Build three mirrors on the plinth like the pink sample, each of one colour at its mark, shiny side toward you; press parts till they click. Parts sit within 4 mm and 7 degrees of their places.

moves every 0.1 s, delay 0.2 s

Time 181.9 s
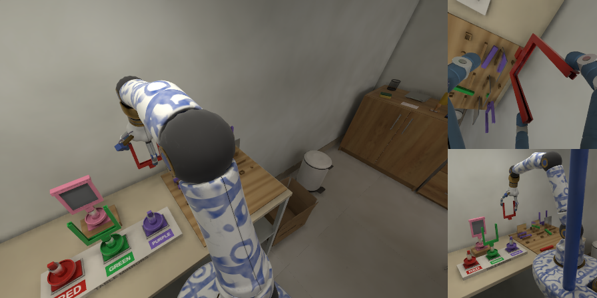C540 R430611376482595526445468577116t500435646i558532646m442532646e491542297

R474477459
R473480459i489498501m511498501
R472482460
R471483460m512498501
R469486460i488499501
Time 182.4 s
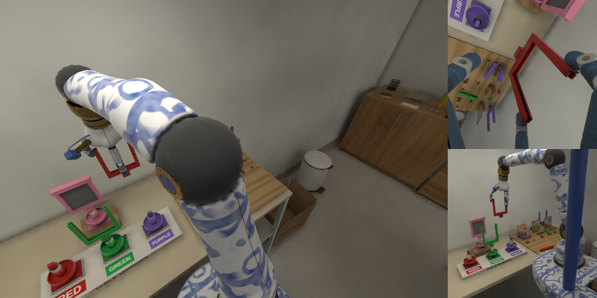C540 R417598353482595526445469577115t500435646i558532646m442532647e493540288

R468489459m512499501
R468493460i487499501m513499501
R467496459
R467500459500500501500
R468505459i486498501m514499501
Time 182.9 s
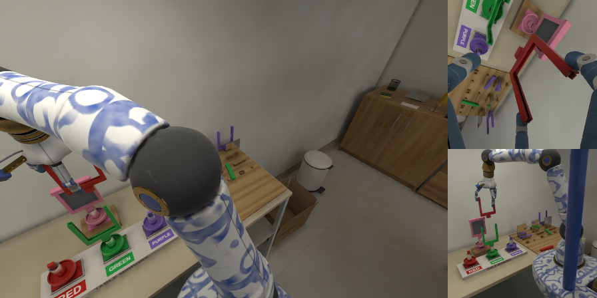C540 R398592329482595526445469577115t500435646i557532646m442532646e485542284

R470512460
R471519461m515499501
R474526464m515498501
R477533467i485498502
R483539473
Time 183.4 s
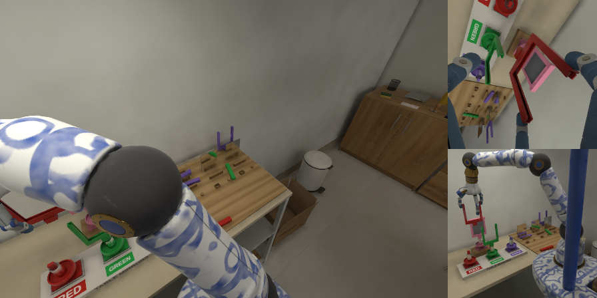C540 R383598309482595526445469577115t500435646i558532646m443533646e476545281

R487543479i484498501m516498500
R492540487m516498501
R496535493i483498501
R499526497m516498501
R500517499m517498501
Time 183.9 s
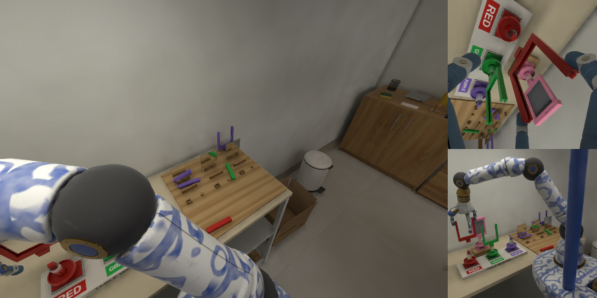C540 R376620298482595526445468577115t500435646i558532647m443532646e468549278

R500509500i482498500
hold
Rm518498500
Ri482498500
Ri481498500
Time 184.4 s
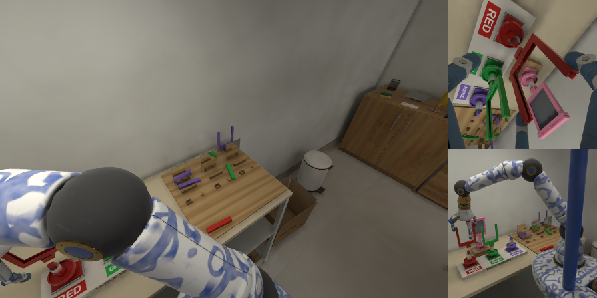C540 R375627297482595526445468577115t500435646i557532646m443533646e467550278

Rm519497501
R500501498
R500504494i480498501
R500507492m520497501
R500508494
R499507497m521497501
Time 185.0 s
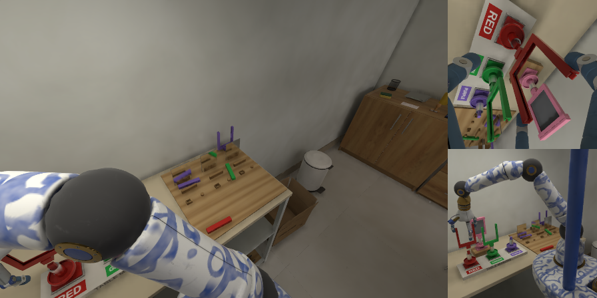C540 R375628295482595526445468577115t500435646i557532646m442533646e466550278

R499505499i479497501
R500504499
R501505500m522497501
R500506501499500500500
R499506502498500499500i478497501
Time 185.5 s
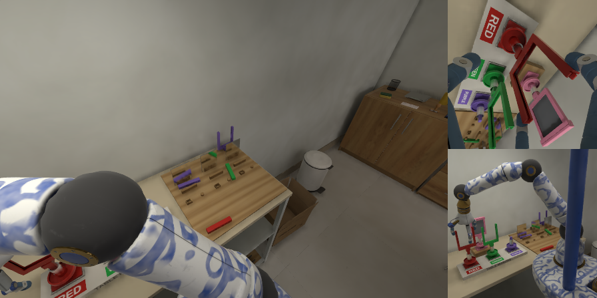C540 R375631294482595526445468577115t500435646i557533646m443533646e465551277

R499506502498499499500m522497501
R500507501m523496501
R500506500i477496501
hold
Rm524496501
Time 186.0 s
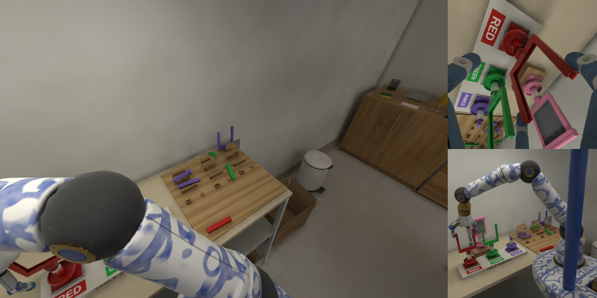C540 R375635295483596524444471578115t500435646i557533646m443532646e464552278

hold
Ri476496500
Rm525496500
hold
Rt500494500i482499502m519499502
Rt500489501i487503504m514503504
Rt500490500i488503504m513503504
Rt500495500i490502504m512502504
R500501501i491500503m510500503
